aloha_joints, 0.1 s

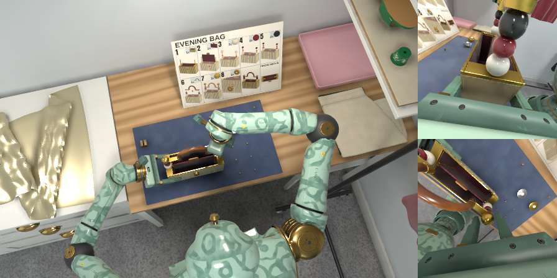R joints 121 40 -97 110 -109 110 -10, 463 -157 212, -1 0 -100, 70 -71 -1, 35. L joints 66 35 -70 88 -67 61 -96, 492 5 74, -17 -93 -33, -98 18 0, 80. Torso joints 248. Base. Camera 148 23 1386, 29 -13 -95, -40 -92 0
[1.146, 0.609, -1.228, 1.535, -1.165, 1.069, -1.678, 0.73, 2.118, 0.689, -1.689, 1.921, -1.898, 1.920, -0.183, 0.32, 0.248, 0.000, 0.000, 0.000]

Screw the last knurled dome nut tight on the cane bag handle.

[1.148, 0.608, -1.229, 1.534, -1.165, 1.073, -1.680, 0.64, 2.153, 0.684, -1.732, 1.918, -1.865, 1.889, -0.692, 0.32, 0.248, 0.000, 0.000, 0.000]
